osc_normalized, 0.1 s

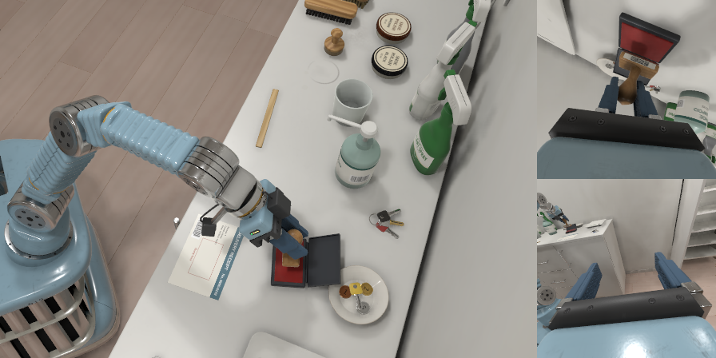R 345 -293 100, 66 74 -13, 74 -67 1, 94. L 472 642 98, 48 51 -71, -85 46 -24, 29. Camera 756 422 945, -43 23 -87, 39 92 5

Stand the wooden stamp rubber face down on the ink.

[0.000, 0.000, 0.000, 0.000, 0.000, 0.000, -1.00, 0.004, -0.003, -0.004, 0.000, 0.000, 0.000, 0.99]
